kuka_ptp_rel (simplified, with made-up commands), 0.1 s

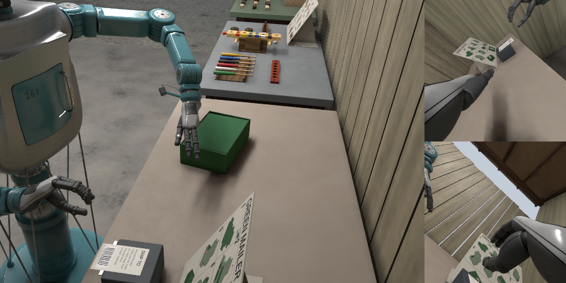R joints 10 66 -58 123 -88 -57 129, 440 -241 161, 88 21 -42, 41 9 91, 34, tips 15 22 125, 21 71 125, 4 71 125. L joints 90 45 -102 94 93 -35 -14, 535 141 123, 3 -4 -100, -52 85 -5, 30, tips 56 -103 75, 27 -143 97, 4 -153 102. Torso joints 308. Base. Camera 957 -783 777, -30 79 -53, 93 37 3

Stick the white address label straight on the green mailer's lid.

R: PTP_REL {A1 0.07, A2 -0.14, A3 0.01, A4 0.04, A5 0.14, A6 0.11, A7 -0.27}
R: GRIP(33.9)
L: PTP_REL {A1 -0.11, A2 0.07, A3 0.08, A4 -0.15, A5 0.27, A6 0.01, A7 -0.38}
SET_base({forward 1.6, left -16.6, turn_left 0.15})
